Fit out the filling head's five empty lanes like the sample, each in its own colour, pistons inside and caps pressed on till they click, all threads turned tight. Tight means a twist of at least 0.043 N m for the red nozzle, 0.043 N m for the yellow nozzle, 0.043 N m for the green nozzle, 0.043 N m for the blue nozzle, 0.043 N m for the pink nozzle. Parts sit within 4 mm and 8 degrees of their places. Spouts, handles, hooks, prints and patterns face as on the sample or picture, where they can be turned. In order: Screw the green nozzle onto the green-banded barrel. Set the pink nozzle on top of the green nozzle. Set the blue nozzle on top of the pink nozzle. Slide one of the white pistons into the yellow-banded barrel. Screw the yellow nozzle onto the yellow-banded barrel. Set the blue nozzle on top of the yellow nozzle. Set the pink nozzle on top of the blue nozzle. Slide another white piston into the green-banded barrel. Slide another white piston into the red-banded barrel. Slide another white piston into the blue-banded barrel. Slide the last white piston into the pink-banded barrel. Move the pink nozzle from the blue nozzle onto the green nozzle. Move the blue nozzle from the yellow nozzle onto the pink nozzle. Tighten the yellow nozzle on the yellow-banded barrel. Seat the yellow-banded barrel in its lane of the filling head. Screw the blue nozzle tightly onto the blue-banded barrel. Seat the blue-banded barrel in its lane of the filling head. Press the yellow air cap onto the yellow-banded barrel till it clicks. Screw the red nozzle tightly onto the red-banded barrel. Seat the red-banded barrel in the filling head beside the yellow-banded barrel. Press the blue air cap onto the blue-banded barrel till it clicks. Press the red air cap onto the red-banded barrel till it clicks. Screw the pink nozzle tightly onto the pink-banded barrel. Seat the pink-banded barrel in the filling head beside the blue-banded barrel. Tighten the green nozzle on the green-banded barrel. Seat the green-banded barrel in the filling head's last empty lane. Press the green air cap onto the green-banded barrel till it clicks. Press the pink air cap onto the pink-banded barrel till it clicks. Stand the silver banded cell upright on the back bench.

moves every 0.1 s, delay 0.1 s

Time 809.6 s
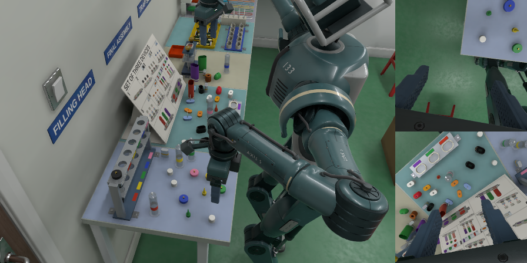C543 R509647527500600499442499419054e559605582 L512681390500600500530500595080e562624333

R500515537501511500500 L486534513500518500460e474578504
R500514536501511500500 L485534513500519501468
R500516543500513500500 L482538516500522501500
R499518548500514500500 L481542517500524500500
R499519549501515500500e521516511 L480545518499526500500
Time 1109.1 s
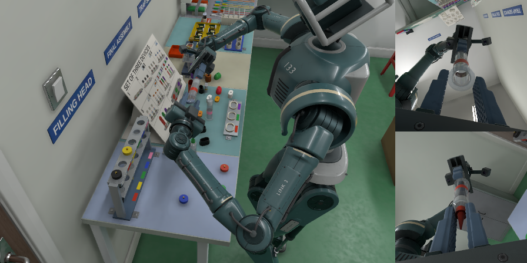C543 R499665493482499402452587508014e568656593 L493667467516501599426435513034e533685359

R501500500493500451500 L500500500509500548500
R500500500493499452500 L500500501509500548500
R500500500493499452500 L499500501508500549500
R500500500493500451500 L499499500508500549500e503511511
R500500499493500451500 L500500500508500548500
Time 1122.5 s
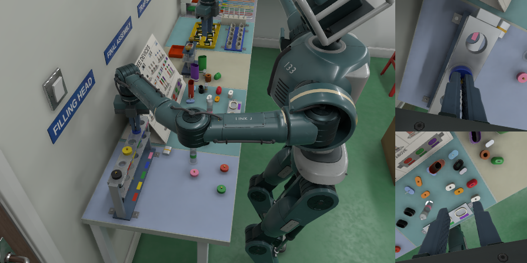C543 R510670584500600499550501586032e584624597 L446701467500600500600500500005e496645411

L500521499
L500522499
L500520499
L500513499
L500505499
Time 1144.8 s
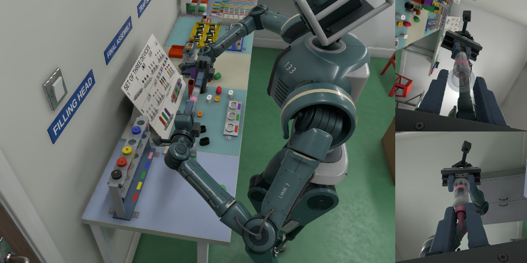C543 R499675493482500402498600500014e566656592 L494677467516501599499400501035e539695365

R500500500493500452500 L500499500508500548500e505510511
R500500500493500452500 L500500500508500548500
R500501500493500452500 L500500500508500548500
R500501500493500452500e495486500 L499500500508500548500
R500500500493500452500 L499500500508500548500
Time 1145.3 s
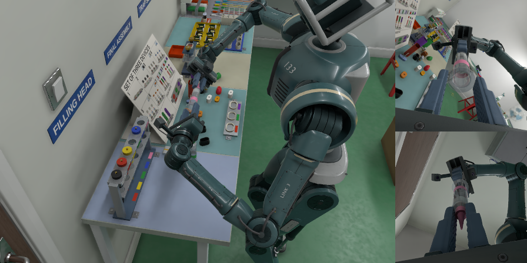C543 R499675493482500402578560486014e564651592 L494678467516501599578439487035e542701373

R501500500493500452500 L500500500508499548500
R501500500492500452500 L500500500509499548500e504508510
R500500500492500453500e492486497 L499499500508499548500
R500500500492500452500 L499500500508499548500
R500500500493500451500 L499500500508499549500
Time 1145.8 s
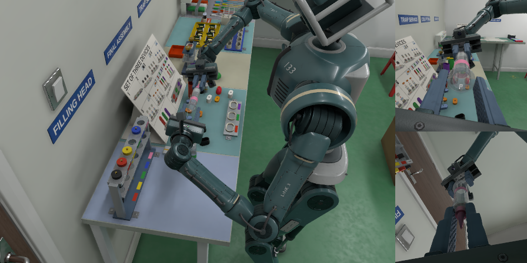C543 R499675493482501402595473483014e560643592 L494677468516500599595527485035e544706379

R501500500493500452500 L499500500508499548500
R500500500492501452500 L500499500508499549500
R500500500492501452500 L500500500508500549500
R500500500492500453500e498498499 L500500500508500547500
R499500500494501460500 L500500500507500539500
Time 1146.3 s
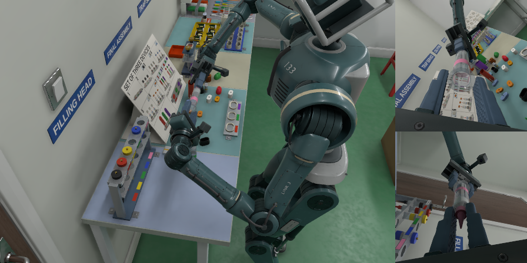C543 R499675493483501402535407493015e557637590 L493677468515500599536593495035e546709386

R500500500495501471517 L501500501505500529500
R500500499497500484500 L500499500502500516500
L500500500501500506500
L500500500
hold
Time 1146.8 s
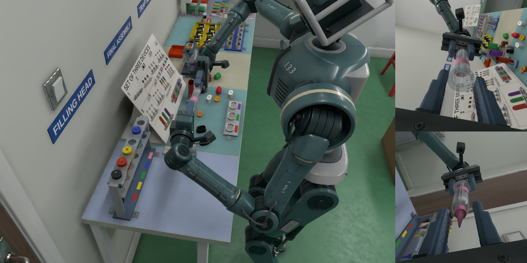C543 R499675492483501402499400499032e556636590 L494677468515499599499600501035e547711389

hold
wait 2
R503500514e514505508
R505500528501500501500e522504511
R505500534504500506500e526499512
R505499533509499512500e529499512 L499499501498500499500
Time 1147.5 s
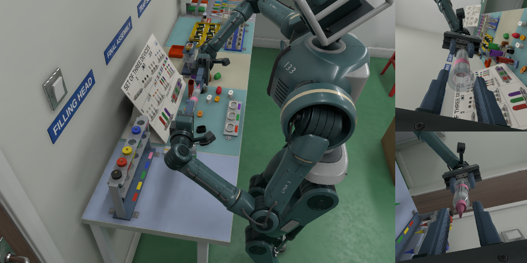C543 R500675499482501402500400498032e561637592 L494677468515499599500600501035e547711389

R505500532517497523500e529497510 L494493502492500496500
R504500532523494532500e527496508 L488487505484499493500
R503500535526491536500e525494506 L480478507474497490500
R503500536528488537500 L475472508467494488500
R503500536527484536500 L472470507464491487500e431439506
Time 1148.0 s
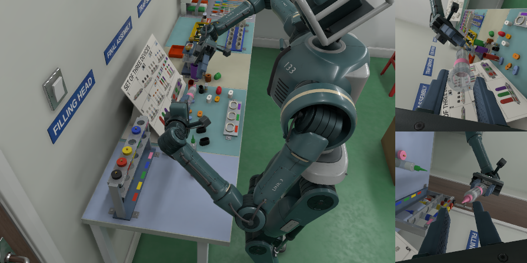C543 R503675517484527405546417468032e577635597 L488671470516521596510597477035e532702386

R503500536527481534500 L470469507464489487500e437433521
R503500537527478533500 L468472507463486488500e446428529
R504499538527475531500 L466480507463484490500e458426532
R504499539526472529500 L463492509463482493500e470423529
R504498539526469527500 L461503510464481495500e482425529
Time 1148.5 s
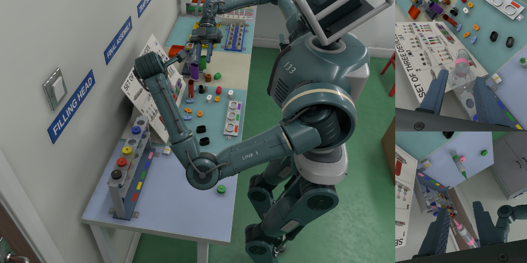C543 R505674538486563424594484470032e585632598 L472658474511577563539555426035e501665397

R503498537524469523500 L461512508468481498500e491435533
R503498535523469520500 L462517508471482501500e499451546
R504498536523465517500 L468517507476485502500
R504497538523462515500 L476513507482489502500
R504496539523460513500 L485508504490493502500
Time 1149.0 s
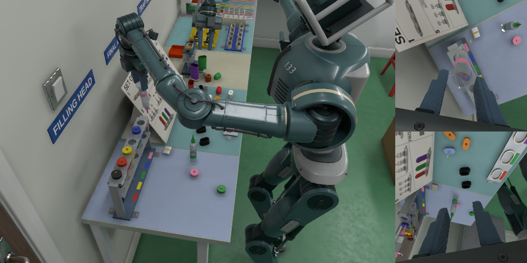C543 R507673558492588454591526533032e585630598 L452664478502600510567506426035e497634419

R504496539523458510500
R504496536522460506500e497491498 L499502502500500501500
R503496533519464503500
R502497526514471501500
R502498518510480500500 L501500501
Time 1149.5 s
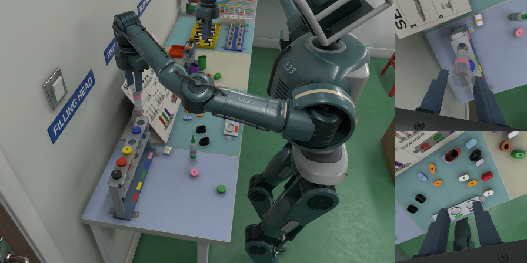C543 R510671579498599490538510592032e584626597 L448666479499600500571501430035e499631428

R501498510506488499500
R500499504
hold
hold
L500502500
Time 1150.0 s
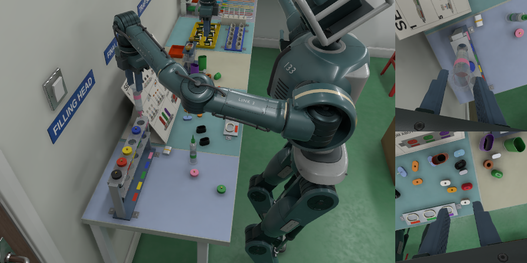C543 R510670584500600500518500598032e583626597 L448666479499600500571501430035e499631427

L501511500499500501500
L501520500498500502500
L501523500498501502500
L500522500
L500522500
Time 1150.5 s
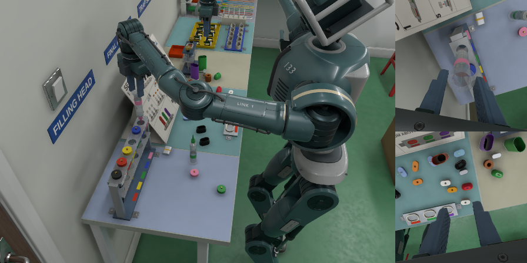C543 R510670584500600500518500598032e583626597 L449673479497600498571501429035e498636425

L500521500
L500524500
L500527500
L499532500
L499535500
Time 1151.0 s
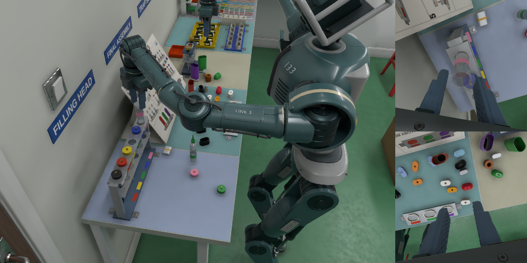C543 R510670584500600500518500598032e583626597 L449686479497600498571501429035e497644423

L499533500e501514498
L500528501e501511499
L500522500
L500516500500500500510
L500508500500500500507
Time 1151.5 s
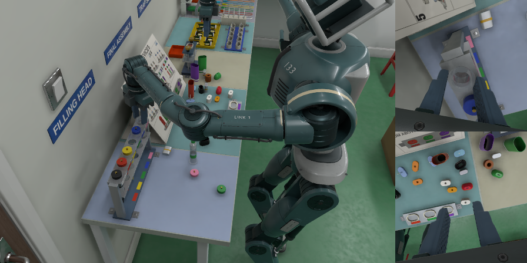C543 R510670584500600500518500598032e583626597 L449703479497600498571501429035e498652423

hold
L500501500
hold
hold
R500500500
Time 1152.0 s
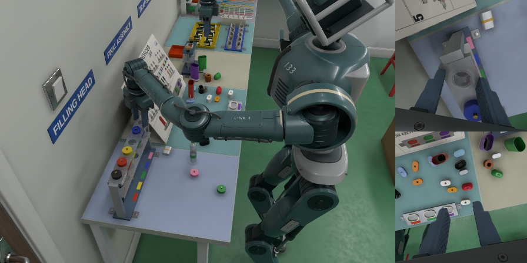C543 R510670584500600500518500598032e583626597 L449705479497600498571501429042e498652423

hold
R499503492500500500497 L501495498
R498507479500500500497 L502484494
R496511466 L504477483
R494514456500501501500 L509479468
R494516451e480492494 L511484456
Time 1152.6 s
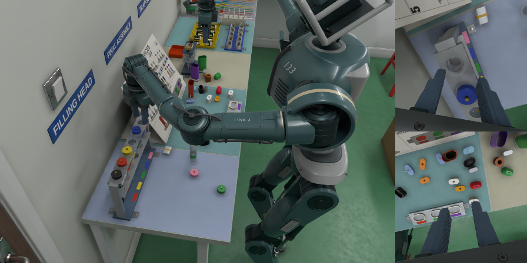C543 R509674574500600500519500598029e581625597 L450698474497600498571501429042e497651418

R494516449500501500500e475488491 L512487452
R494516450 L513487453500500499500
R494517451499501500500 L514487453e508496453
R494517451 L513487452e511487451
R494516451500501500500 L513487452500500499500e513487455
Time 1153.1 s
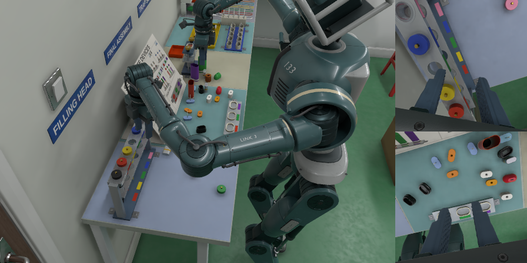C543 R505683546500600500521500598029e566620591 L456690448497600498571501429042e499651391

R494516451 L513487452500500498500e516491458
R493516451 L513487452e519487459
R493516451499501501500 L513487453e522486460
R494516450 L513487453501500499500
R494516450500501500500 L512487453
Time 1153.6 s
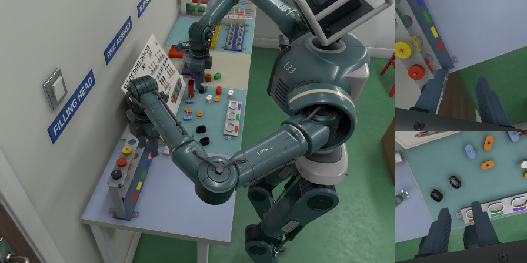C543 R501692518500600500522500598029e546618579 L463682422498600499571501429042e508644367

R494517450500501500500 L512487452500500499500
R494517451e469504460 L513488452
R493516452499501500500e472505458 L513487454500500499500
R493516451 L512487454
R494517450500501501500 L512487453500500499500
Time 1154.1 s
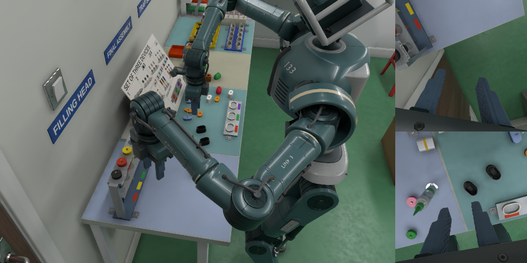C543 R497701491500600500524500597029e528620557 L470675396499600500571501429042e523641350

R495515455500501501500 L511488457
R496511465 L509491467500500499500
R497507479 L506494480
R498503491 L502498492
hold
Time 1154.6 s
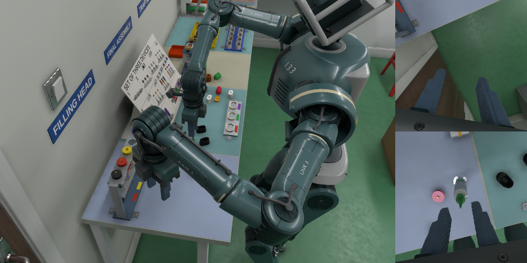C543 R495708472500600500525500597029e519626538 L474670377500600500571500429042e535640341

hold
hold
L500500500
R500504501500501500500
R500512501
R500517501
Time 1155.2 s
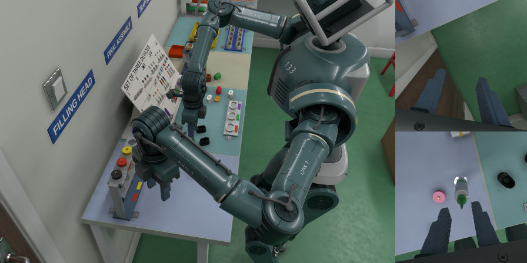C543 R495709472500600500526500597029e519626538 L474670377500600500571500429042e535640341

R500517501
R501517500
R501516500
R500512500500500500481
R500505500
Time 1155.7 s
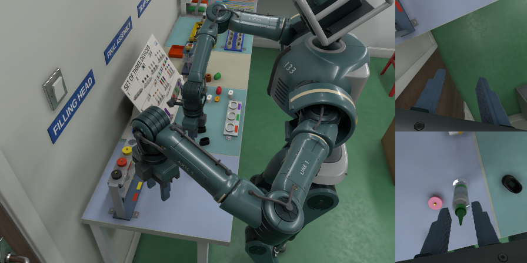C543 R495718472500600500526500597029e518631537 L474670377500600500571500429042e535640341

R500501500
hold
hold
hold
R500500500500500500495
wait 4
R500488500499499500500 L498498507504492499500
R500476501496497500500 L496496516507483498500
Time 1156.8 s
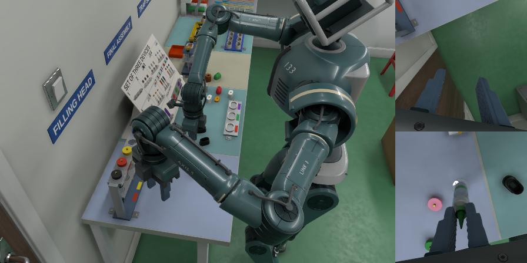C543 R495719472500600500526500597014e518632537 L474670378500600500571500429042e535640341

R500474504489490502500 L494493526511474496500
R501478508482482505500 L493490534514467494500
R502478511475475510500 L492489540516461490500
R503476512470471514500 L491488543517458486500
R503475512468471518500 L490487543516458483500
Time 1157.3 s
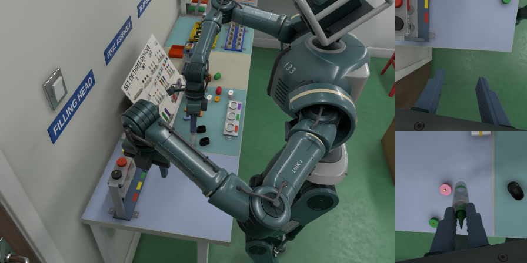C543 R495706475495596473499527596014e525630557 L471666393505597523597501475042e529640345

R503474512469473521500e546539558 L490487543516459481500e487496510
R502476513473478522500e545539544 L491488538514465480500
R502477513476482523500e542536532 L493488533513469480500
R502478512477484524500 L493490532512471479512
R502478512477486526500 L496493531511472477500
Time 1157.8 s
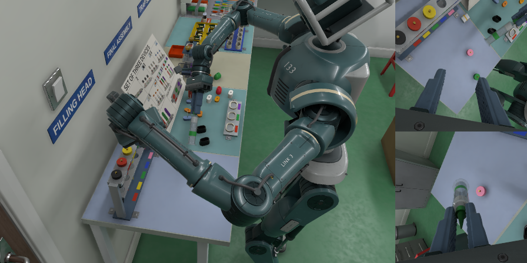C543 R497692482486564424443557559014e549649584 L466659415510584554585464540042e522640351

R502477513477487527500 L499495531511473476500
R503476513477490528500 L505499531512473472500
R503475514476493530500 L512505530513472467500
R503478513480495526500 L519512529513473462500
R502484509485497520500 L524516528513474459500e518512486
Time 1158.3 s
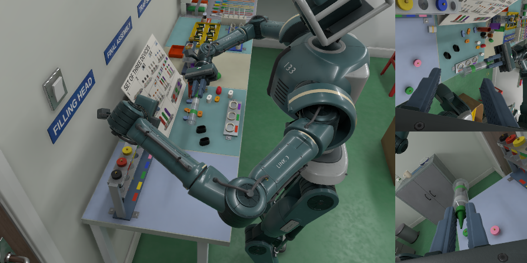C543 R498679490482518403409534523014e568668589 L467658432514563576526423558054e521644352

R501491504491499512500 L527518526513477457500e518510487
L528518525513481456500
R500499500 L527518526512484455500
L526517525512488454500e509523498
L525516523511491456500e510533501
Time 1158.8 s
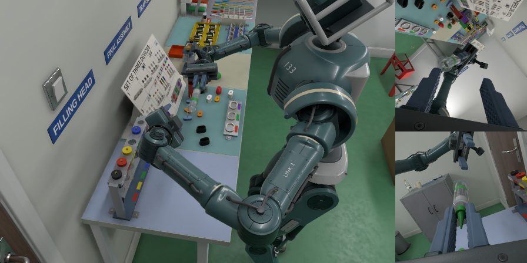C543 R499675493482500402403518517014e572674588 L482667447516529594439428533054e529651346

L522514520510495461500e510537504
L517511516508497469500e508532506
L512508511505499478500e507524505
L507505506503500487500e504514504
Le502506502
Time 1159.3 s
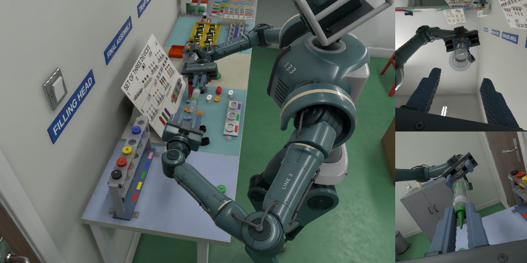C543 R499675493483500402403518517014e572675588 L492674457517502599404478517054e534668348

hold
hold
L500501502500500500496
L501504510500499500500
L501507519e496516510
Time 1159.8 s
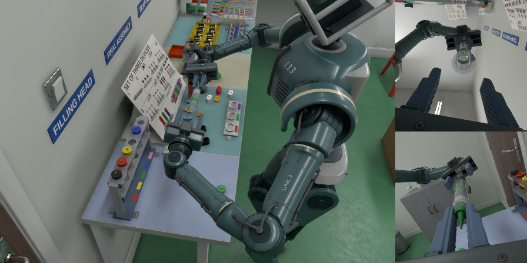C543 R499675493483500402403518517014e572674588 L493675458517500599403483517051e534669348

L501506521500499500500e496520513
L501503518500499500477e496516512
L502501511e498508507
Le500502502
L500500500
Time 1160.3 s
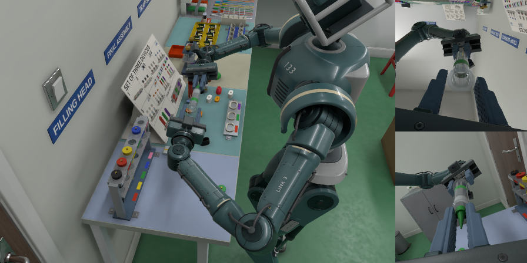C543 R499675493483500402403518517014e572675588 L494677467516500599403483515036e532677354

hold
hold
R500500500499500498500 L500500500500500502500
R500500499498500489500 L500500500501500512500e504510503
R500500499496500477500 L500500500503500523500
R501500499494500465500 L500500501506500535500
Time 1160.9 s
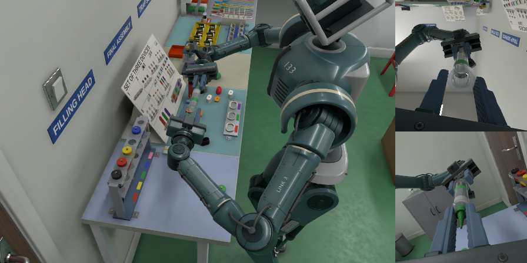C543 R499675493483500402405525517014e572674588 L494677466516501599404475515035e533678354

R501500500493500456500 L500500501508500544500
R500500500493500453500 L499500501508500548500
R500500499493500452500 L499500500508499548500
R500500499492500451500 L500500500508499548500
R500500500492500451500e495484504 L500500501508500549500e506514510
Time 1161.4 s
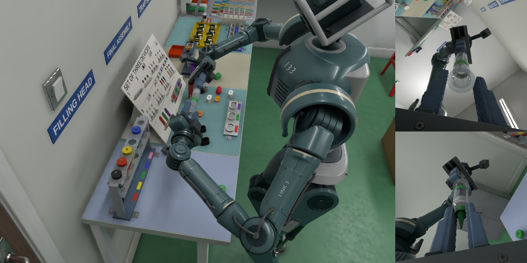C543 R499675493482500402452587509014e570668590 L494677467515501599452413508035e536687359

R500500500493500452500 L500500501508500549500
R500500500493500452500 L499500501508500548500
R500500500493500452500 L500500500508500547500
R500500500493500452500 L500500500508500548500e505512511
R500500500493500452500 L500500500507500549500
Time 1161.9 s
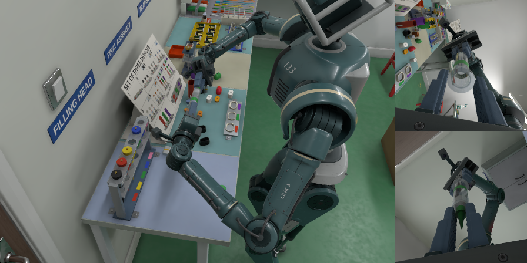C543 R499675493483501402541591493014e568661592 L494677467515500599540409494035e540695365

R500500500493500452500 L499500500507500548500
R500500500493500452500 L499500500508499548500
R500500500493500452500 L499500500508499548500
R500500500493500452500 L500500500507499548500e503508511
R500500500493500452500e494487500 L500500500507500549500
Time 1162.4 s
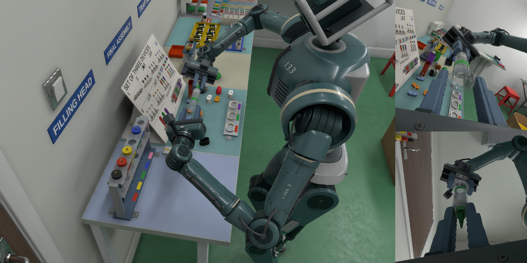C543 R499675492483501401596521484014e565655592 L494677467515500599596478485035e543702372

R500500500493500452500 L500500500508500548500
R500500500493500452500 L500500500508500548500
R500500500493500452500 L500500500508500549500
R500500500493501452500e494485499 L500500500507500548500
R500500500492501451500 L500500500507500548500
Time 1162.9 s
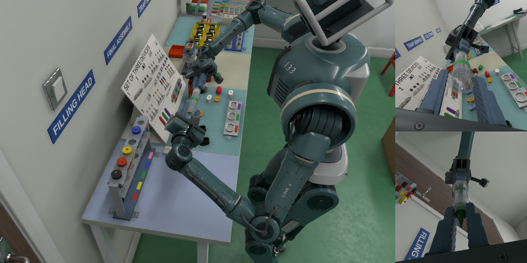C543 R499675492484501401574434487014e562649592 L494677467515500599574566489035e545707379

R500500500492500451500 L500500500508500549500e502504510
R500500500492500452500 L500500500508500549500
R500500499493500453500 L500500500508500547500
R501500499494500461500 L500500500506500539500
R500500500495500471517 L500500501504500529500
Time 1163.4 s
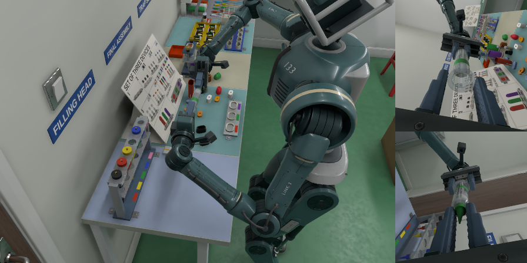C543 R499675492484501401485401502015e558641591 L494677467515499599486599503035e547710387

R500500500497500484500 L500500501501500516500
L500500500500500506500
hold
hold
hold
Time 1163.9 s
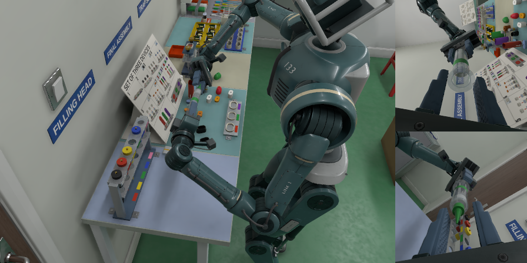C543 R499675492484500401466406506032e558640590 L494677467515500599466594505035e547710387

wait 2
R503500512
R505500526501500500500
R505500534505500504500
R505500536510499510500 L499500500499500499500
R504500539518497518500 L493498498493499495500
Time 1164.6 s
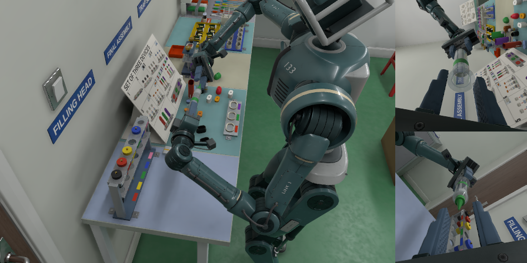C543 R501675502484503401468405503032e564638593 L494677467516500599466594505035e547710387

R504500541526495525500 L486496496486499491500
R504499543530491529500 L479493494477497485500
R505499546532487530500 L472491491469495480500
R505500548533483529500 L466490488464491477500
R504499550533479528500e515496502 L463488485461487476500
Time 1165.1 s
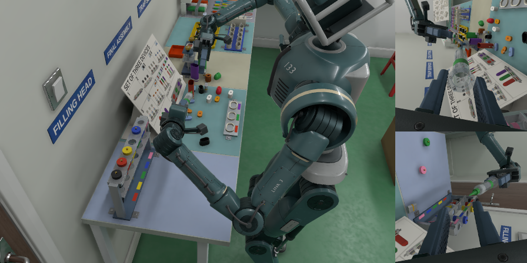C543 R504675525486542410515411456032e580630597 L485674464515530594488595472035e530698381

R504498551533476525500e509499501 L463486484461483478500
R505498551532473523500 L463484483461480481500
R505497551531470519500 L464483483462478484500
R505496550530469516500 L465483484463477487500e470430522
R505496549530467512500 L465483484463476490500e479422520
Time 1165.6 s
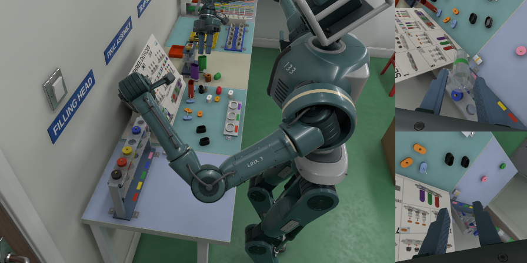C543 R507674553491583444572467439032e585629598 L465667456514582556537548420035e503665386

R505495549529466509500e496493498 L466483484464474493500e487421528
R504494546526467505500e496492498 L468489492469472498500e495434533
R504495541522470502500e496492498 L472498501475472504500e499452536
R503496530517477500500 L481508511486478508500e501477522
R502497521513484499500 L490515518497485509500
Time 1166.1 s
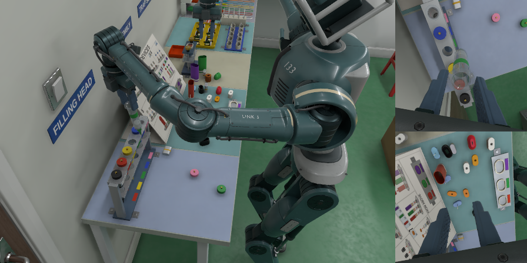C543 R510671579498599488599500484032e584625597 L447661450509600503578494438035e497628402

R501498511507491499500 L496513514501492506500
L499506506
R500500500501499500500
hold
R500499499500500500500 L500501501
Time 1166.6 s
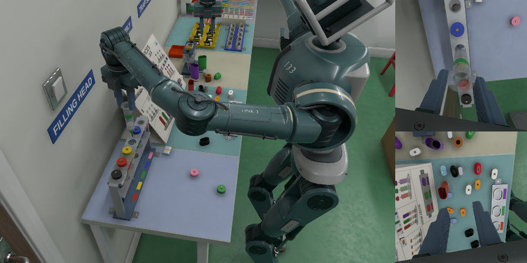C543 R510670584500600500600500500032e584624597 L444666455500600500587500450035e497628404

L500509501499500501500
L499519501496500501500
L499523501496500501500
L499523501
L499522500499500500500
